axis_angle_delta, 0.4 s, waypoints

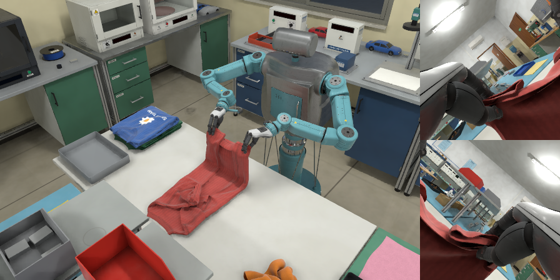R 623 -104 206, 62 16 -76, 74 19 64, 1, tips 15 33 125, 21 50 125, 5 49 126. L 624 100 206, 62 -17 -76, -73 21 -65, 0, tips 15 -35 125, 21 -49 125, 2 -48 126. Base. Camera 1603 879 1204, -56 -57 -60, -69 72 -4

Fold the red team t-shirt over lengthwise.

right position: 0.1 0.0 -0.1; rotation: -0.17 0.98 0.11 0.1; gripper: 0.0; thumb: 0.4 3.5 -1.6; index: -0.3 -2.0 -1.1; middle: -0.1 -1.3 -0.7
left position: 0.1 0.0 -0.1; rotation: 0.10 0.97 -0.23 0.1; gripper: 0.0; thumb: 0.4 -3.5 -1.6; index: -0.2 2.2 -1.1; middle: 0.4 1.2 -0.7
base: 10.3 0.2 -0.1
